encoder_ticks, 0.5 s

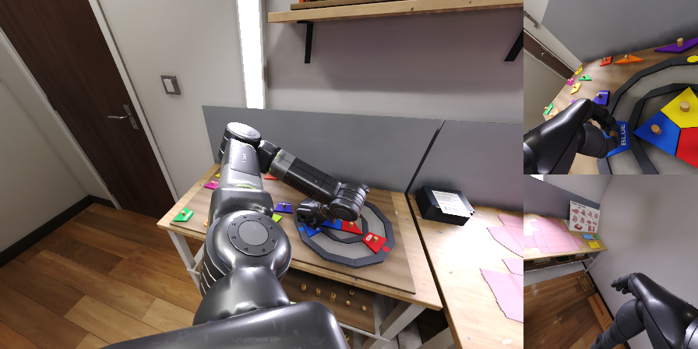R joints 20 128 26 92 125 -90 17, 312 -386 552, 0 0 -100, 100 0 0, 96, tips 15 -12 123, 21 106 124, 4 106 125, -13 107 122, -28 104 102. L joints 75 89 -96 125 58 -104 153, 256 489 46, 1 1 -100, 39 -92 0, 7, tips 15 -36 125, 24 -57 126, 7 -57 126, -10 -41 63, -22 -39 57. Torso joints 277. Base. Head 79 36. Camera 32 87 583, 12 80 -59, 98 -19 -5
2273,3503,2349,3093,3472,1024,2246,96,15,-12,123,21,106,124,4,106,125,-13,107,122,-28,104,102,2901,3056,955,3473,2707,865,3793,7,15,-36,125,24,-57,126,7,-57,126,-10,-41,63,-22,-39,57,277,0,0,2048,2948,2453

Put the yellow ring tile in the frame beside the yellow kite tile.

2274,3503,2350,3093,3472,1024,2247,96,15,-12,123,21,106,124,4,106,125,-13,107,122,-28,104,102,2924,3113,991,3496,2723,840,3735,26,15,-26,125,24,-68,126,7,-69,126,-10,-41,65,-22,-39,59,277,0,0,2048,2948,2453
